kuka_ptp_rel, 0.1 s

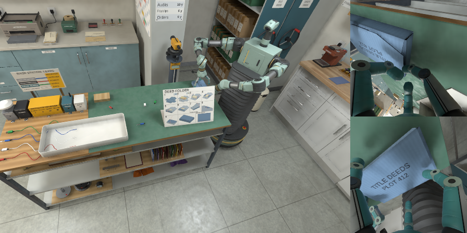R joints 73 60 -85 115 -123 104 22, 384 -287 61, -19 9 -98, -98 0 19, 125, tips 0 -99 137, 38 19 145, -61 35 147. L joints 88 4 -118 94 -118 34 -165, 463 -155 31, 12 -54 -83, -17 81 -56, 15, tips 0 -8 141, 17 -9 108, -16 -10 108. Torso joints 384. Base. Camera 1660 519 1162, -51 -43 -74, -72 69 10

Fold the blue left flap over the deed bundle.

R: PTP_REL {A1 -2.82, A2 4.89, A3 2.07, A4 1.61, A5 2.68, A6 -7.60, A7 -1.98}
R: GRIP(126.7)
L: GRIP(13.9)
L: SET_thumb({thumb_x 0.0, thumb_y 2.4, thumb_z 0.4})
